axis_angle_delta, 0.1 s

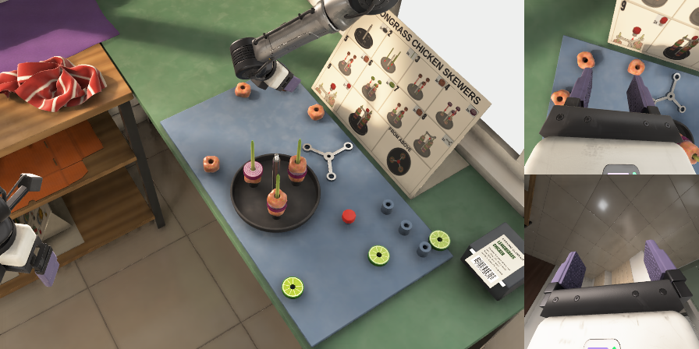R 598 19 396, 0 0 -100, 0 100 0, 94. L -88 362 132, -46 45 -76, 70 72 0, 56. Base. Camera 917 436 1219, -54 -7 -84, -13 99 0

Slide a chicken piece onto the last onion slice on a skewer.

left position: -4.7 -0.3 -2.7; rotation: 0.00 0.00 -1.00 9.6
